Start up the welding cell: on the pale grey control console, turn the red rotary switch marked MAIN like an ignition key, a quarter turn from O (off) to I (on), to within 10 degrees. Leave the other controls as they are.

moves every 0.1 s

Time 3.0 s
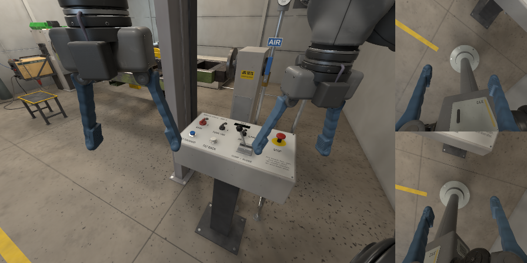C535 R550559317500600500600500498124e627520299 L474545304500600500600500498124e401499268

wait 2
R501500501
R502500502500501501500
R503500503501503501500
R505500505501504502500e505504494
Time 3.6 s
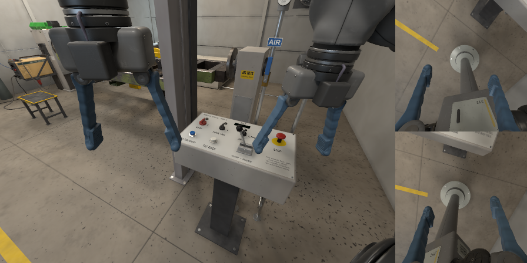C535 R551559317499600500600501496124e628521299 L474545304500600500600500498124e401499268

R506500506501505502500e506504492
R508500508501506503500e508506490
R509501509501507503500e509509490
R510501510501508504500e510511490
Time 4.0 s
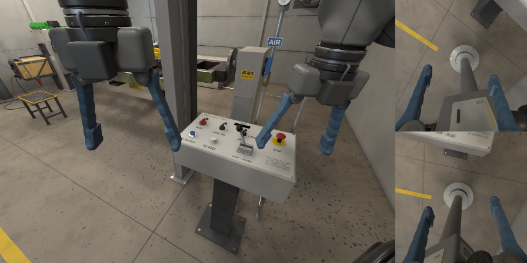C535 R553559319496600501599504490124e630522296 L474545304500600500600500498124e401499268

R511502511501508505500e511513489
R512503513502509505500e512516489
R513504514502509506500e512518489
R513505515501510506500e512520490
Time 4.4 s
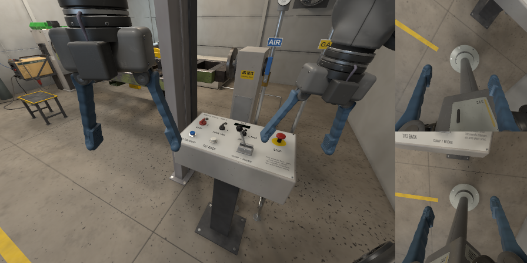C534 R557560324490599503597511480124e634527293 L474545304500600500600500498124e401499268

R513506515501510507500e511522491
R512507517501510507500e510524493
R510509517501509508500e509526495
R508510518500509508500e508527498
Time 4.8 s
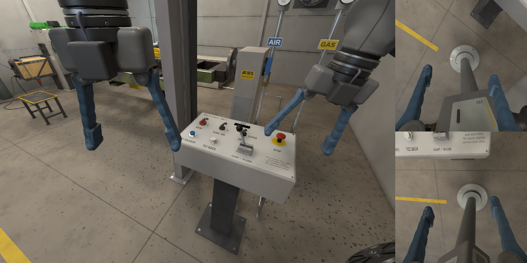C534 R561562329482598506593519470124e638535290 L474545304500600500600500498124e401499268

R506511519500508508500e506528500
R504512520500507508500e504528504
R500513520500506508500e502528507
R497514521500505507500
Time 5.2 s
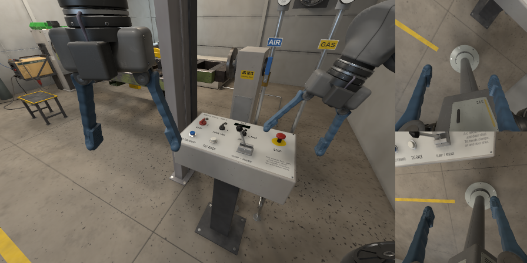C534 R562566335473596507588528462124e639545291 L474545304500600500600500498124e401499268

R493514521500504506500e497526514
R490514522500503506500e494524517
R486513522500502505500e492522520
R483512522500501504500e490519522
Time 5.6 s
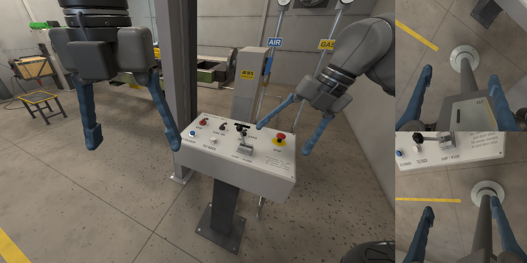C535 R559570342467594507585533459124e638553296 L474545304500600500600500498124e401499268

R479510522501500503500e487515525
R476509523e485511528
R475507522e484507528
R475505521502499499500e483502527
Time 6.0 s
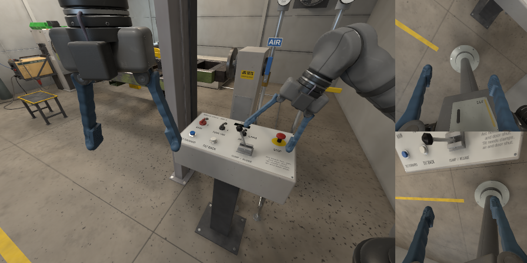C535 R552573348465593507585535460124e633557304 L474545304500600500600500498124e401499268

R474503520503498498500e482498526
R475502519504498497500e482493525
R475500518504498496500e482489523
R477499518505499495500e482486522
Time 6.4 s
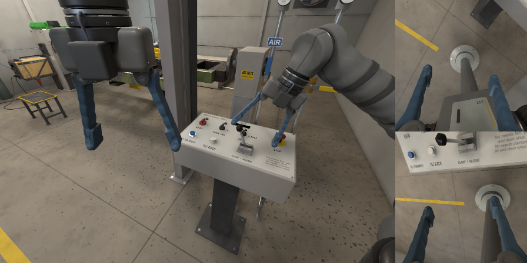C535 R544574355468594510586533462124e627555313 L474545304500600500600500498124e401499268

R479497518505499495500e482483520
R482496517506499494500e483481517
R484495516506500494500e484479515
R486494515507500493500e485478513
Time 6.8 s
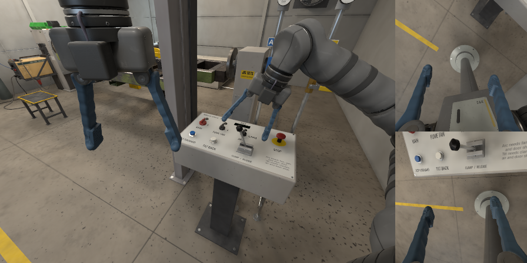C535 R537573361475596515589529465124e622550319 L474545304500600500600500498124e401499268

R489493515507501493500e486477510
R491492514507501493500e487477508
R493492513506501493500e489478506
R495492512506501494500e490479505
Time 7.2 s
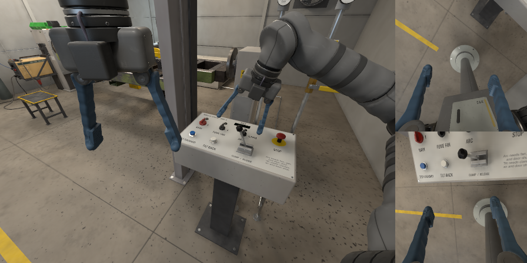C535 R534570365482596522591525466124e617542322 L474545304500600500600500498124e401499268

R497492511505501494500e491481503
R499493510505502495500e493482501
R499493508505502495500e494484501
R500494507e495487500
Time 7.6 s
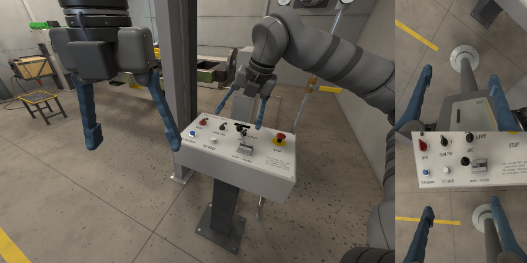C535 R534568368488595528592521466124e615536323 L474545304500600500600500498124e401499268

R500495506503501497500e496490500
R501497504502501498500e497493500
R500498503
R500499501
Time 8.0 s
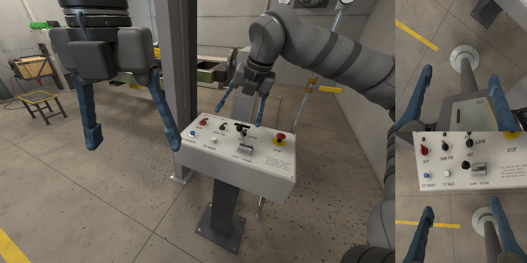C534 R534567370491595530592520465124e613534323 L474545304500600500600500498124e401499268

hold
hold
R496501512501500500460
R491503526501500500460
R485507545501501500460
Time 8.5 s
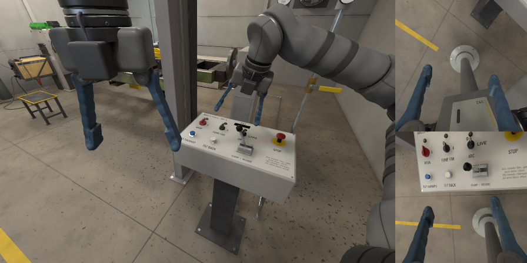C535 R531563376491595531592520465124e610530327 L472541308500600500600500498124e399495272

R480511558501501500500
R478515567502501500460
R477518570503501500466
R477522570503501501500
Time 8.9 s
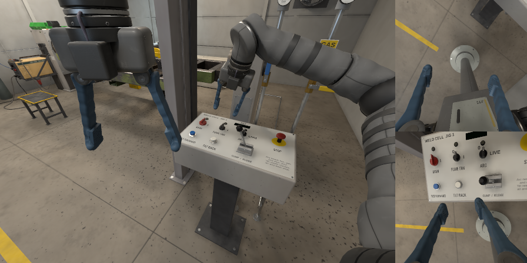C534 R527570389491595531591520465061e601533332 L474545304500600500600500498124e401499268

R477526569504501501500
R477530568
R478533567504502501500
R478536565
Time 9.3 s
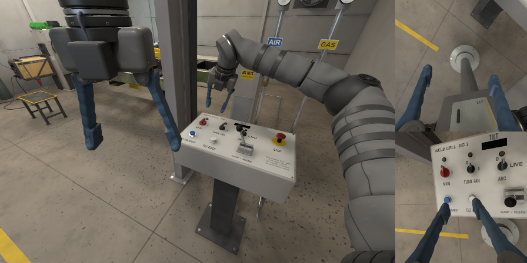C534 R519580413491594533591521464050e587537339 L474545304500600500600500498124e401499268

R479540563
R480545560503501500500
R482548556504501500500
R485549549
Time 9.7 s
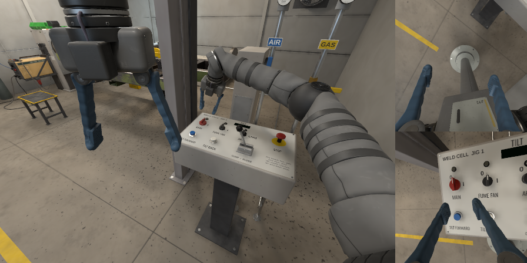C535 R513591431491594534590522463050e570543345 L474545304500600500600500498124e401499268

R488547541503501500500
R491541530503501500500
R494533520
R497521511
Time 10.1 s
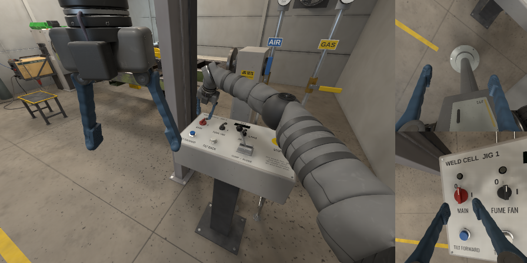C535 R509607444491593536590523463050e556551347 L474545304500600500600500498124e401499268

R499510506
hold
hold
hold
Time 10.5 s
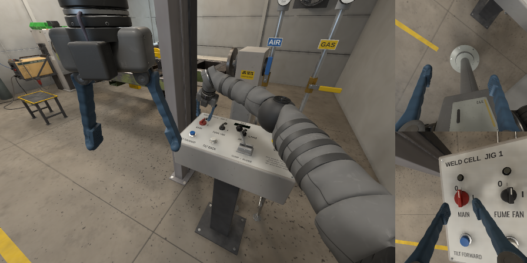C534 R508609445491592537590524463050e554553348 L474545304500600500600500498124e401499268

R499507504501500500469
R498514508
R498519511
R497520511501500500500
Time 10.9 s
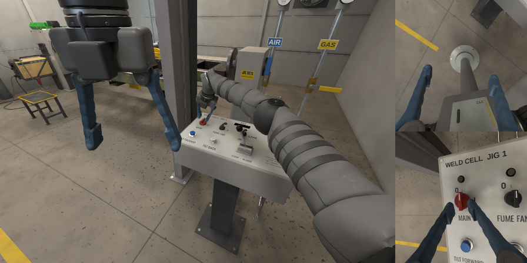C535 R508613447491592538590524463019e551555347 L474545304500600500600500498124e401499268

R498518509
R498515507
R499511505
R499508504
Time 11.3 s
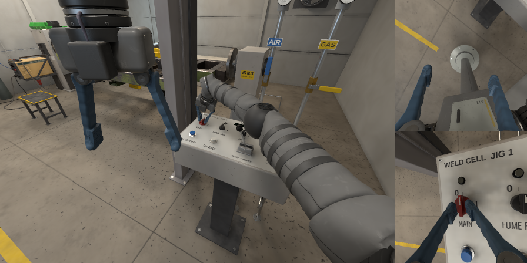C535 R507618450491592538590524463019e545557347 L474545304500600500600500498124e401499268

hold
hold
hold
R500502500500500500481
hold
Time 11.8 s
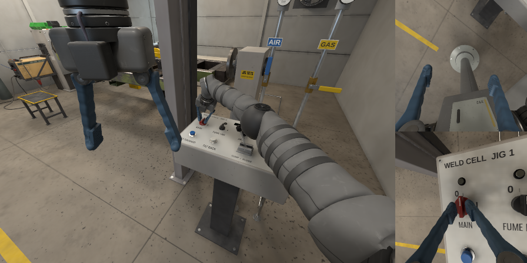C534 R507618450491592539590524463019e543558347 L474545304500600500600500498124e401499268

hold
hold
hold
hold
R500501500500502501500
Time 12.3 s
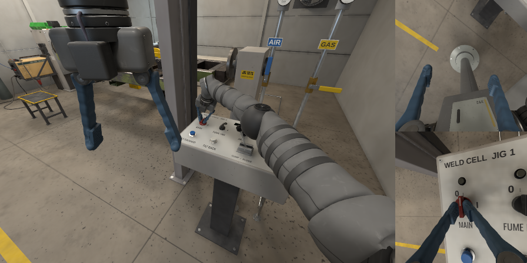C534 R507618450491592539590524463009e543558347 L474545304500600500600500498124e401499268

R500501500499510505500
R501501500498521509500
R501501500496535516500
R501501500495546520500
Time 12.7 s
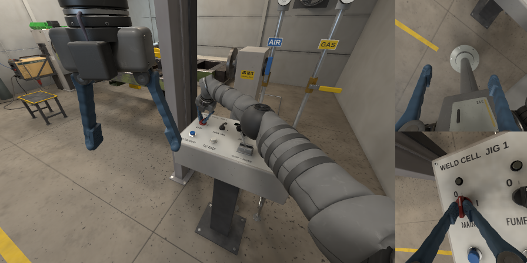C535 R507618450492592539580529448009e543558347 L474545304500600500600500498124e401499268

R501501500495554524500
R501501500494558525500
R501500499494560526500
R501500499494559526500
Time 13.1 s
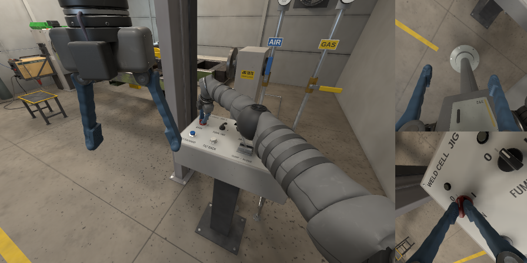C535 R507619450492592538528539412010e540558346 L474545304500600500600500498124e401499268

R501499499495555524500
R501499499496549522500
R500499499497541519500
R500499498498532516500
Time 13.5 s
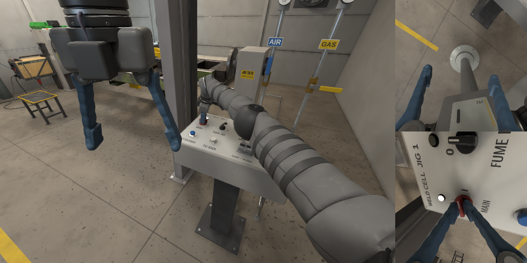C535 R508619450493592538475535410010e538558345 L474545304500600500600500498124e401499268

R500500498499521511500
hold
R500500499500505503500
hold
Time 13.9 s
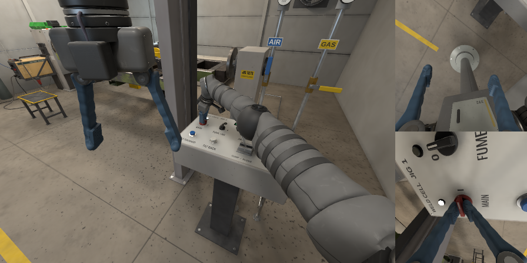C535 R508619450491592538451529418009e540558346 L474545304500600500600500498124e401499268

hold
hold
hold
R500500499500500501511
hold
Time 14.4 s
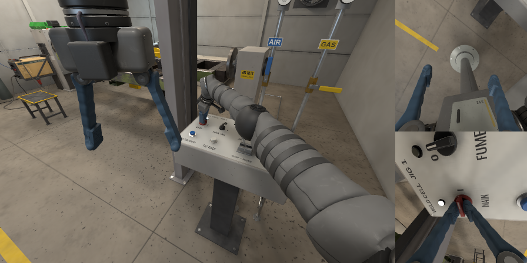C535 R508619450491592538451529418009e539558346 L474545304500600500600500498124e401499268

hold
hold
R499500499
hold
